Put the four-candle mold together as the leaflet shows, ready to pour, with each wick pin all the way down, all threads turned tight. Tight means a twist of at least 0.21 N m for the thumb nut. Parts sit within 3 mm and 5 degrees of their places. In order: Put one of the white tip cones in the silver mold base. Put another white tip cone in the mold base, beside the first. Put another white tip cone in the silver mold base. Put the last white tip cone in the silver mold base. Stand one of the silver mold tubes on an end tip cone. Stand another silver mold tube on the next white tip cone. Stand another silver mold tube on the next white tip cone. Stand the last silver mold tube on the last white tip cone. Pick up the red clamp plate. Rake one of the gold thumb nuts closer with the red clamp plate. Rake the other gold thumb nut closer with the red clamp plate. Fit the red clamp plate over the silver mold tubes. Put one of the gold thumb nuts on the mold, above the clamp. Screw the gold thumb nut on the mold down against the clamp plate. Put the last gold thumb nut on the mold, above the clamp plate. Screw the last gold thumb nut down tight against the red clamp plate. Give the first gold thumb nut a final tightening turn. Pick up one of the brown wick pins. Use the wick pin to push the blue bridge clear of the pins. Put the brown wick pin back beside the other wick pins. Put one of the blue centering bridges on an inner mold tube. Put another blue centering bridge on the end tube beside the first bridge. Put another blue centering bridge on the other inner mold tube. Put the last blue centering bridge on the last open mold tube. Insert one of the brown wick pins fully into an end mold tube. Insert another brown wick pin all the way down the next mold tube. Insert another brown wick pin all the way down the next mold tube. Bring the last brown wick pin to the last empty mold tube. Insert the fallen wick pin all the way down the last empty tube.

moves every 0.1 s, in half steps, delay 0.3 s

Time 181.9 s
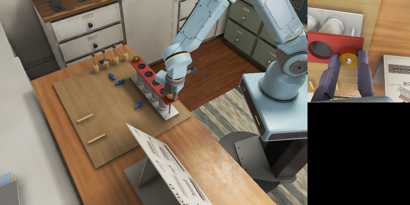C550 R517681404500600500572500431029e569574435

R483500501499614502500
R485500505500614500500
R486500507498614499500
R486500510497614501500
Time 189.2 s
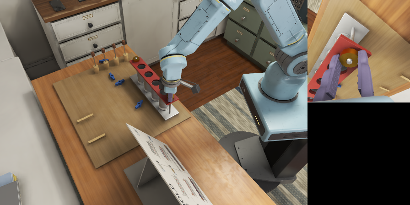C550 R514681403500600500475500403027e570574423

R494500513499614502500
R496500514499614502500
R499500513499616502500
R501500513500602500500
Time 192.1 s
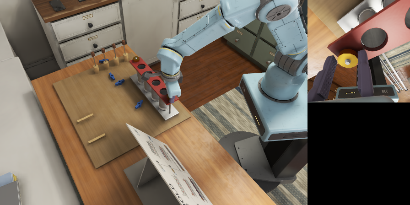C550 R514681410500600500480500598036e575577399

hold
R500498500
R499490502
R499466502e515482514
R501446503500498500503e526474519
R495448511500480500500e518478524
R488462519500458500500e507486530
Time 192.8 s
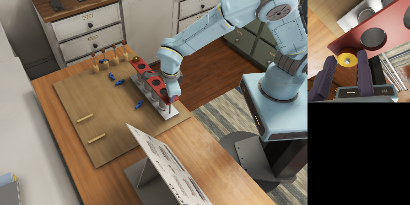C550 R513680410500600500481500598036e575577399

R484482525500444500500
R483496527500440500500
R483504527500438500500
R483506527500438500500
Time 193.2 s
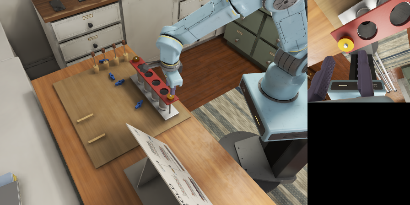C550 R512670412500600500465500594039e579572405

R482506529500438500500
R482506529500438500500
R483506527500438500500
R483504527502438501500
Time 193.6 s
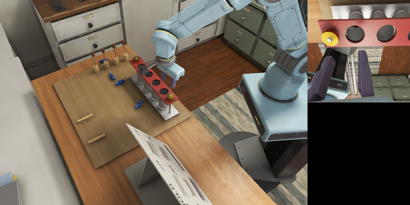C550 R508670418500600500426500568039e576572412

R483504527502438501500
R483504527500438500500
R483504530501440498500
R483506530501438498500
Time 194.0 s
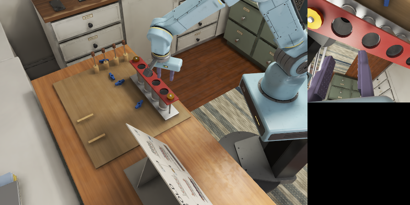C550 R505671424500600499405500532039e572573419

R483506527500438500500
R483504527500438500500
R482504529502438501500
R483506527502438501500
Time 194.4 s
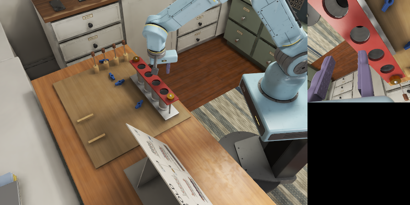C550 R501673431501600500402501479039e568575426

R483504527500438500500
R482504529500438500500
R483506527500438500500
R484506528500438500500
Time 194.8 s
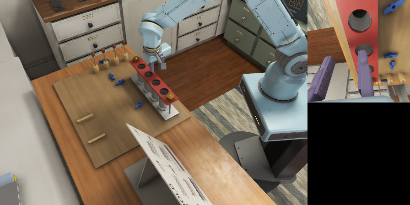C550 R497674437500600500423500436039e565577434

R483504527500438500500
R483504527500438500500
R483504527500438500500
R483504530502438501500
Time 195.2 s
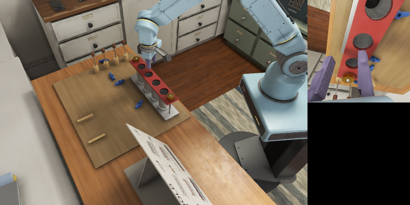C550 R493675442501600500456500410039e563580441

R484506528502438501500
R483506527500438500500
R482504529500438500500
R482504529500438500500
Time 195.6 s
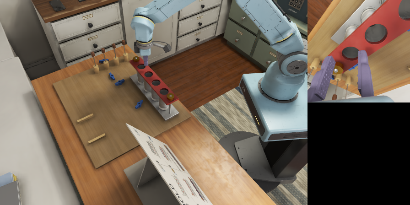C550 R489675448501600500502500400039e560584448

R483504527500438500500e492520538
R484506525500440500500
R486508522500452500500
R491508513500468500500
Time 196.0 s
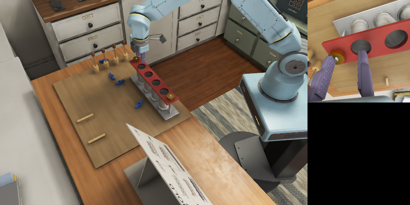C550 R485677455500600500553500415039e558588455

R496504507499484502500
hold
R500500500500500500500
hold
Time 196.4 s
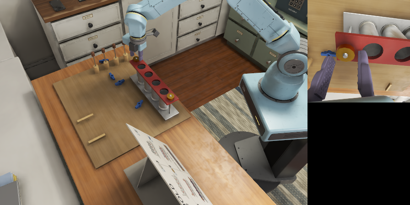C550 R482678459501600500579499438039e556592461

R500502500
R499508502
R497512501502500501500
R498514499
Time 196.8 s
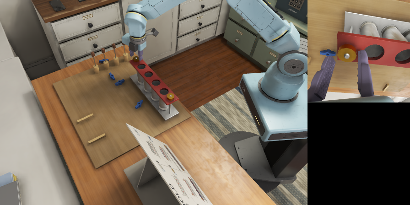C550 R482678460500600500581500442039e556592461

R498514499
hold
R500502500
hold
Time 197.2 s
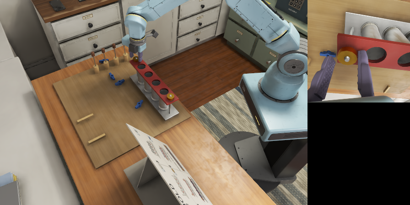C550 R482681460500600500581500442039e556593461

hold
R498502503
R497502505498502499481
R497500505
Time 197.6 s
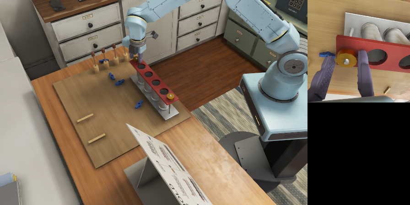C550 R481682460500600500581501442039e555593461

hold
hold
hold
hold
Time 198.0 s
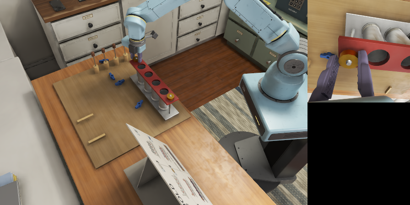C550 R481682461500600500581500441029e555594462

R498500499500504500500
R497500498500522500500
R496500495500546500500
R492500495500576500500
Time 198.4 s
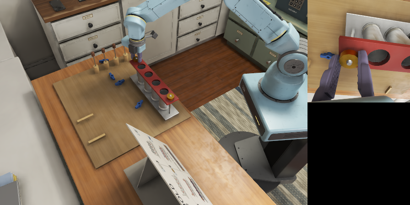C550 R481682461500600500581500441028e555594462

R487500494500598500500
R486500496500608500500
R484500499500610500500
R485500502500610500500
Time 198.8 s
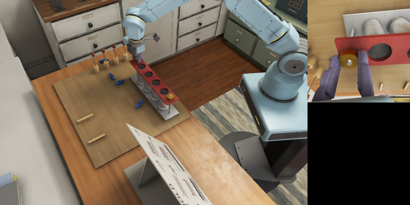C550 R480682460500600500565500424028e554594459

R484500506502610501500
R485500509502610501500
R490500512500610500500
R494500513500590500500
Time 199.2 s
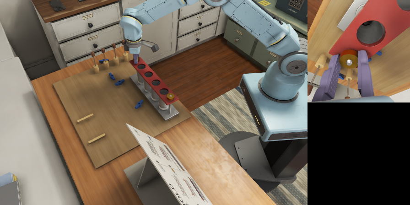C550 R478682459501600500491500400028e551595452

R496500510500564500500
R498500506500534500500
hold
hold
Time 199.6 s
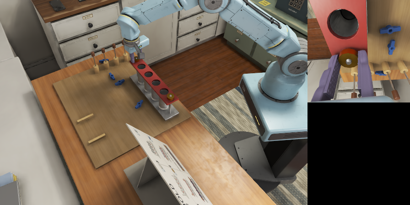C550 R475682460500600500423500436028e548598446

R499500502500518500490
R499500502500534500500
R498500503500552500500e497504493
R498500506500566500500
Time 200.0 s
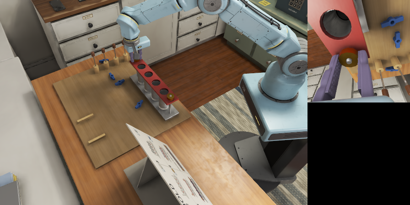C550 R475682461500600500412500453027e548598445

R498500506500570500500
R498500506500568500500
R500500504500558500500
R500500504500544500500
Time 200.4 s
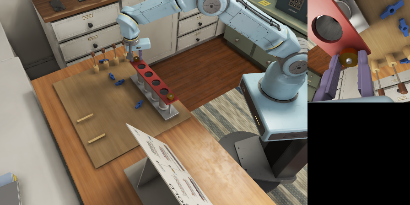C550 R474682462500600500401500486027e547599444

R499500502500526500500
hold
hold
R497500501499504502510
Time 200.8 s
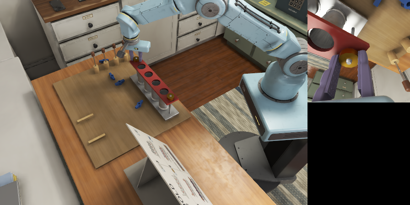C550 R475682463501600500403501523028e547600441

R494500501499504502508
hold
R499500502
hold
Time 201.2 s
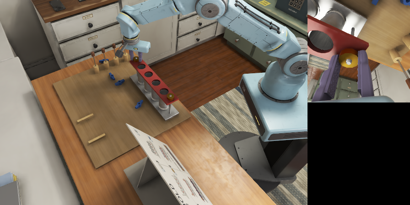C550 R474682464500600500404500529029e547600441

hold
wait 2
R497498501
R497492501
R499476502
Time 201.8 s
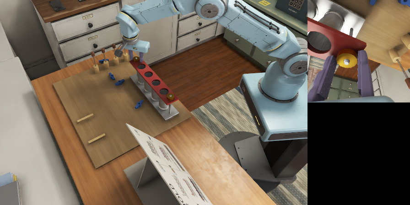C550 R474682464500600500405500530036e546600441

R500456500500504500500
R498436499492520505500
R494428498482536510497
R480438509479546515500
